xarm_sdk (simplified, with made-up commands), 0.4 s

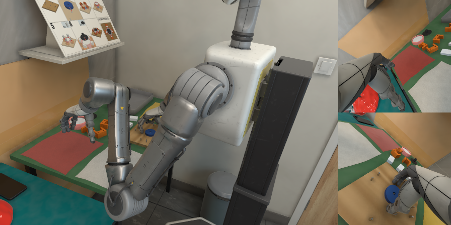R 435 -128 31, 0 0 -100, 93 36 0, 68, tips 12 10 134, 26 92 135, 7 96 135, -11 44 70. L 487 263 196, 0 0 -100, -100 0 0, 104, tips 9 10 133, 25 -112 135, 6 -113 135, -11 -113 131. Base. Camera -118 771 696, 40 -79 -46, -86 -50 10
right.set_servo_cartesian([435.1, -127.6, 31.3, -180.0, 0.0, 111.2])
right.set_gripper_position(555)
right.move_thumb(11.9, 10.0, 134.2)
right.move_index(26.1, 91.9, 135.2)
right.move_middle(6.9, 95.9, 134.7)
right.move_ring(-10.6, 43.9, 70.4)
left.set_servo_cartesian([487.4, 263.2, 196.2, 179.9, 0.0, -90.0])
left.set_gripper_position(850)
left.move_thumb(8.8, 10.0, 133.1)
left.move_index(24.9, -112.4, 134.9)
left.move_middle(6.5, -112.6, 135.3)
left.move_ring(-11.4, -113.3, 131.3)
base.move(0.0, 0.0, 0.0)

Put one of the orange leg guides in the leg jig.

right.set_servo_cartesian([434.9, -127.7, 49.8, -180.0, 0.0, 111.2])
right.set_gripper_position(540)
right.move_thumb(12.2, 10.1, 134.3)
right.move_index(26.1, 92.2, 135.2)
right.move_middle(6.9, 91.9, 135.7)
right.move_ring(-10.6, 43.8, 71.4)
left.set_servo_cartesian([487.2, 263.2, 196.4, 179.9, 0.0, -90.0])
base.move(0.1, -0.1, 0.0)
